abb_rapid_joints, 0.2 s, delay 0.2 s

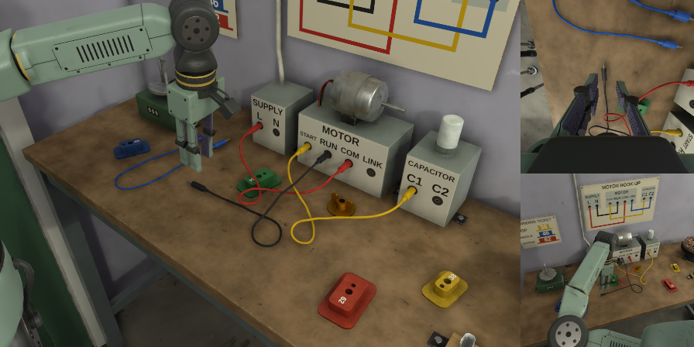R joints -89 106 77 107 75 100 51, 601 273 82, -3 10 -99, 94 33 0, 30. Torso joints 546. Base. Camera 332 -355 549, 42 67 -61, 83 -55 -3
MoveAbsJ [-89.4,106.3,77.4,107.0,75.4,100.4,50.9], vmax, fine, tool0;
g_MoveTo 29.8;
Set_torso [545.6];
Set_base [0.0,0.0,0.0];

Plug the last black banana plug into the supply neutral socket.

MoveAbsJ [-91.0,105.6,78.2,108.5,76.0,99.7,48.9], vmax, fine, tool0;
Set_base [0.2,0.1,0.0];
